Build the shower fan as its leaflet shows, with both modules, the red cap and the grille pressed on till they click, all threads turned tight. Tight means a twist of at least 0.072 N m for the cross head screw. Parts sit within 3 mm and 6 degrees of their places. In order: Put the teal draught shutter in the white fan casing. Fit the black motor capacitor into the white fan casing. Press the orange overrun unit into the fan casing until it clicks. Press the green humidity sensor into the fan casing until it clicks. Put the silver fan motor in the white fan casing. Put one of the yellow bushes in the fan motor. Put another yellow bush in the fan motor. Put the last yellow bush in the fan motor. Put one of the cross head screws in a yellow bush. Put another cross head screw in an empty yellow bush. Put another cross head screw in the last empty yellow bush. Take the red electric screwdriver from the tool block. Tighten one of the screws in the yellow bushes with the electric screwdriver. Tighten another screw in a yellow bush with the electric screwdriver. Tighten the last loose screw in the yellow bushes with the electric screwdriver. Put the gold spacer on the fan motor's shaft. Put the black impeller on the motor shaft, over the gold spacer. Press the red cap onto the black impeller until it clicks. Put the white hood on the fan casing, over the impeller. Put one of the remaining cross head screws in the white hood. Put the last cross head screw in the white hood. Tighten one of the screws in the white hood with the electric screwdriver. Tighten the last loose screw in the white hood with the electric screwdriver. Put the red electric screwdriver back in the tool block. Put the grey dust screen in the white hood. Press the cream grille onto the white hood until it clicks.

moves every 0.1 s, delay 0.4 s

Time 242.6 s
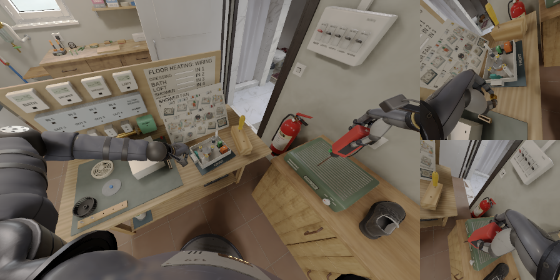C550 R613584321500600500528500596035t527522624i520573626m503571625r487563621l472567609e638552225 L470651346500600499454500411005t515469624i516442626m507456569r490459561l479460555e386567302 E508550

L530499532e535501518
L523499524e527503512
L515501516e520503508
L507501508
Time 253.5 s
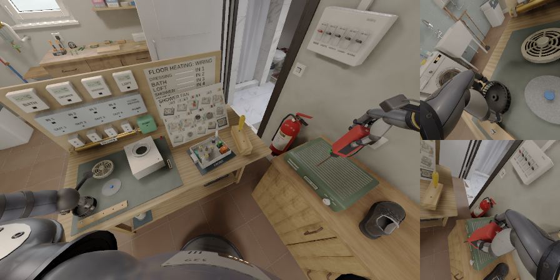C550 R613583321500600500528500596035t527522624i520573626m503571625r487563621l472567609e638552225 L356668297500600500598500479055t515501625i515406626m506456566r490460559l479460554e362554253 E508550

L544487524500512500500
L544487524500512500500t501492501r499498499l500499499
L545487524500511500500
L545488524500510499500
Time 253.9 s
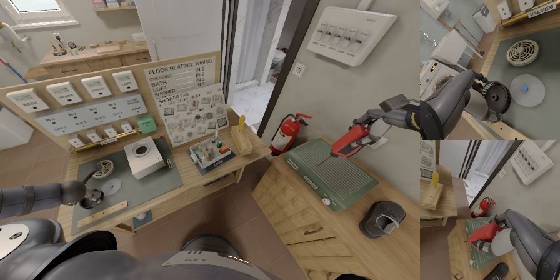C550 R613583321500600500528500596035t527522624i520573626m503571625r487563621l472567609e638552225 L369661304500600500594500467056t515501625i515406626m506456564r490459557l478459552e362552252 E508550

L545490525500509499500
L545492525500509500500e508514532
L545493524500512500500e512512535
L544494524500515500500
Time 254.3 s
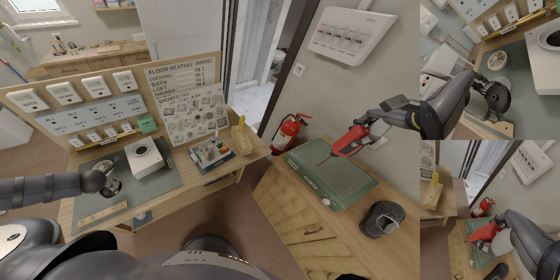C550 R613583321500600500528500596035t527522624i520573626m503571625r487563621l472567609e638552225 L388655314500600500587500451056t516502625i515406626m506455563r490457556l478458551e363556259 E508550

L544497523500515500500
L544498524500514499500
L545498525500513499500
L546498525501513500500
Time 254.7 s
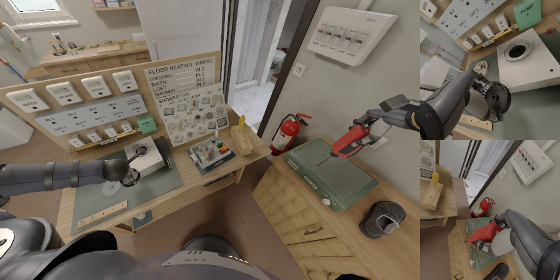C550 R613583321500600500528500596035t527522624i520573626m503571625r487563621l472567609e638552225 L408651325500600500578500437056t516502625i515406626m506455563r489457555l478458551e367562272 E508550

L546497525501513500500
L546498524500512500500e527508533
L546498524500512499500e529505532
L546497525500513499500e529504529
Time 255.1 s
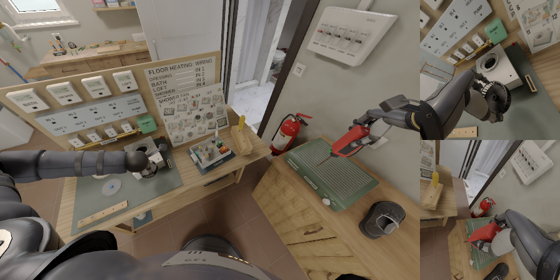C550 R613583321500600500528500596035t527522624i520573626m503571625r487563621l472567609e638552225 L427651336500600499563499423056t516502625i515406626m506455563r489457555l478458551e374568286 E508550

L545497525500513500500e530504527
L546498524501513500500e531504525
L546498524501512500500e533502524
L546497525500512499500
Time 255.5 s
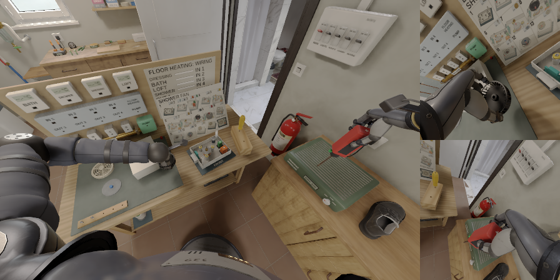C550 R613583321500600500528500596035t527522624i520573626m503571625r487563621l472567609e638552225 L447650346500600499548500412056t516502625i515406626m506455563r489457555l478458551e386572300 E508550

L546497525500513499500
L545497524501513500500
L543498523501512500500
L539498521501510499500e532499513
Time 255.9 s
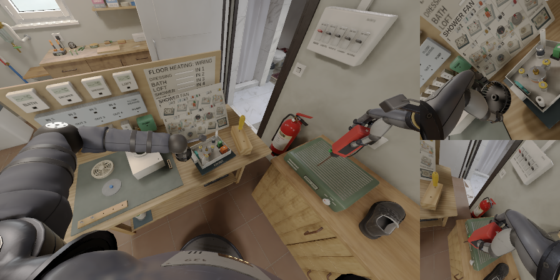C550 R613583321500600500528500596035t527522624i520573626m503571625r487563621l472567609e638552225 L468649357500600500530500405056t516502625i515406626m506455563r489457555l478458551e400573311 E508550

L530498516500508499500
L521498511500506500500t499492501
L510499505
L503499501501501499500
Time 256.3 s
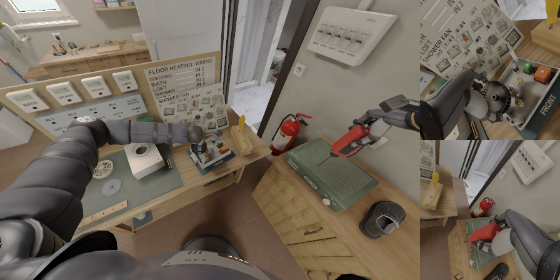C550 R613584321500600500528500596035t527522624i520573626m503571625r487563621l472567609e638552225 L487648367500600500512500401056t516502625i515406626m506455563r489457556l478458551e414575319 E508550

L499499500
hold
hold
hold
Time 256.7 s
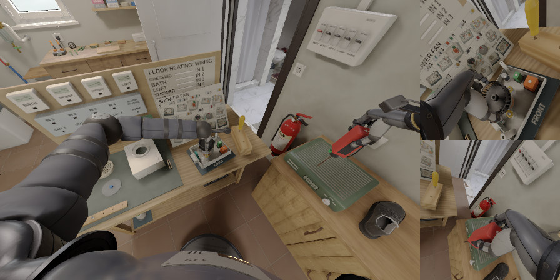C550 R613584321500600500528500596035t527522624i520573626m503571625r487563621l472567609e638552225 L495648371500600499505499400056t515502625i515406626m506455563r489457556l478458551e423574322 E508550

hold
hold
hold
L500501500500500501500
L501503501
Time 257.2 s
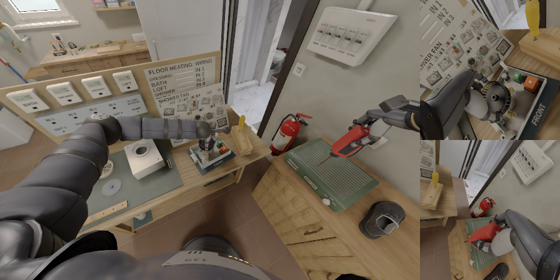C550 R613584321500600500528500596035t527522624i520573626m503571625r487563621l472567609e638552225 L495648372500600500505500400056t515502625i515406626m506455563r489457556l478458551e422574322 E508550

L501506500
L500508500
L499508499
L499507499t501491501
L500509500
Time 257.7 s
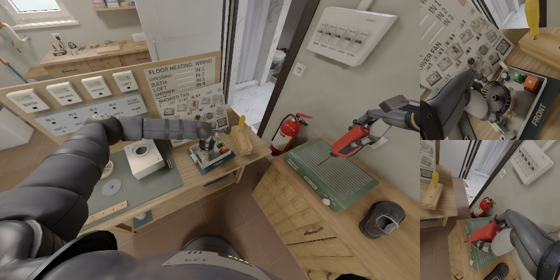C550 R613584321500600500528500596035t527522624i520573626m503571625r487563621l472567609e638552225 L495649372499600500505500400056t515502625i515406626m506455563r489457555l478458551e423575322 E508550

L500512500
L500514499
L500513499
L499507500500500500500
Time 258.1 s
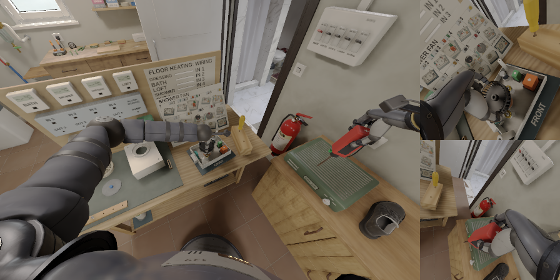C550 R613584321500600500528500596035t527522624i520573626m503571625r487563621l472567609e638552225 L495652372500600500505500400056t515502625i515406626m506455563r489457555l478458551e424577321 E508550

hold
hold
hold
Lt500496501i500504501
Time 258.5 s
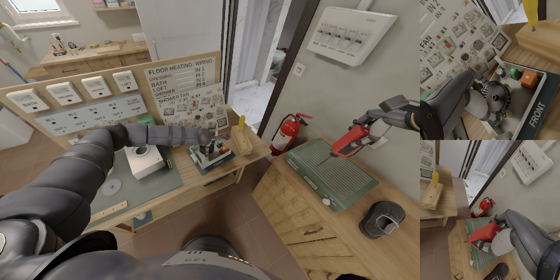C550 R613584321500600500528500596035t527522624i520573626m503571625r487563621l472567609e638552225 L495658372499600500505500400056t515501625i515406626m506455563r489457556l478458551e425580321 E508550

Lt499500500i500500501
Lt500501500i500499500
Lt500503500i500498500
Lt500504500i500497500
Li500497500
Li500497500m500501505r500502504l501502504
Lt500501500m500502507l500501503
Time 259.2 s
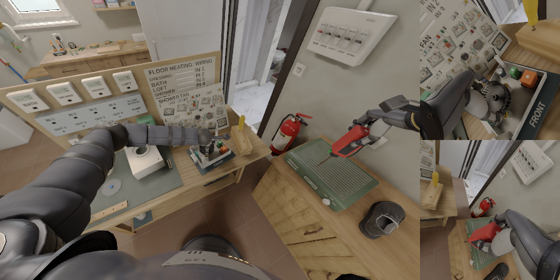C550 R613584321500600500528500596035t527522624i520573626m503571625r487563621l472567609e638552225 L495658372499600500505500400058t515503625i515404626m506455563r489457556l478458551e425580321 E508550

L499494499m500501507r500502507l501502505
L497483499i500499500m500500506r500500504l500500503e494488503
L486479495500499500500t500493500i500509500m500499504r500501506l501501505e482484500
L469483489500498500500t500489500i500512500e469487494
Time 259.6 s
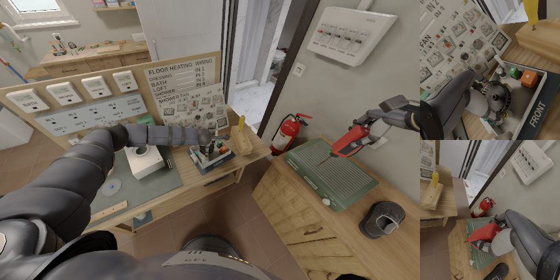C550 R613584321500600500528500596035t527522624i520573626m503571625r487563621l472567609e638552225 L495658372499600500505500400064t515507625i515401626m506456564r490457556l478459552e425580320 E508550

L455492484500497500500t500490500i500510500m500500501e459491487
L449499483500496500500t500491500i500510500e457493483
L447504485499496500500t500490500i500511500
L446505491499496500500t500490500i500510500
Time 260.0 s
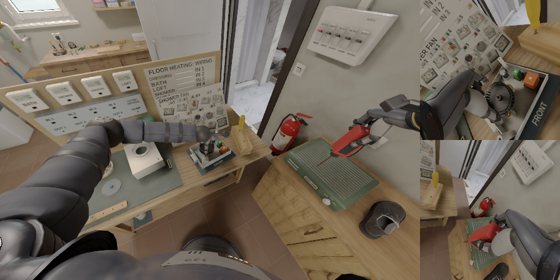C550 R613583321500600500528500596035t527522624i520573626m503571625r487563621l472567609e638552225 L492652371499600500505500400061t515505625i515402626m506457573r490459563l478460557e421576321 E508550

L446505498500495500500t500491500i500511500
L446505505500495500500t500491500i500512500e469493478
L447506513500495500500t500492500i500506500e477491483
L450505521500495500500t500490500i500505500
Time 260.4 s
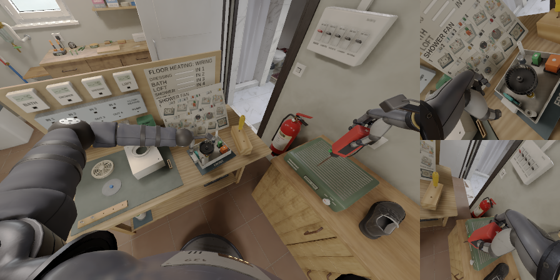C550 R613583321500600500528500596035t527522624i520573626m503571625r487563621l472567609e638552225 L472651364500600500511500401040t515492625i515418626m506456574r490460566l479461560e404573314 E508550

L454505528500495500500t500494498i501509498r500500499
L457505534500495500500t500497500i500502500r501500500
L463507539500496500500t500499500i500499500
L469510543500496500500e515503513
